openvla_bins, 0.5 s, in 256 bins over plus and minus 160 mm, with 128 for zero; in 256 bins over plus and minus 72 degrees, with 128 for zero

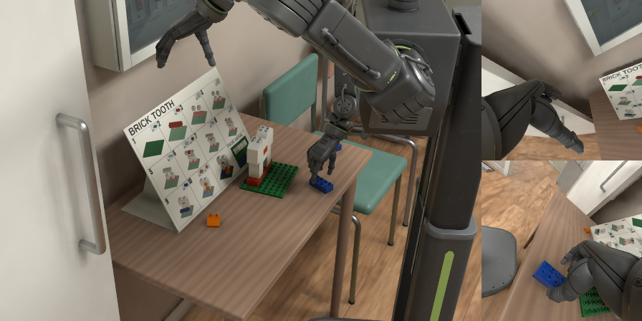R 228 43 1790, -1 83 55, -75 36 -55, 33, tips 12 8 104, 12 70 105, 5 37 62, -8 33 55, -18 33 50. L -108 -201 1288, 0 84 55, 100 5 -7, 81, tips 13 10 103, 18 -89 104, 3 -90 105, -11 -90 102, -24 -88 86. Base. Camera 1058, 0 -84 -55

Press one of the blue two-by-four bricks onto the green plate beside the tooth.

129 139 135 128 128 128 62 128 132 128 128 123 128 128 128 128 128 128 128 128 128 128 128 128 128 128 128 128 255 128 128 128 128 128 128 128 128 128 128 128 128 128 128 128 128 128 128
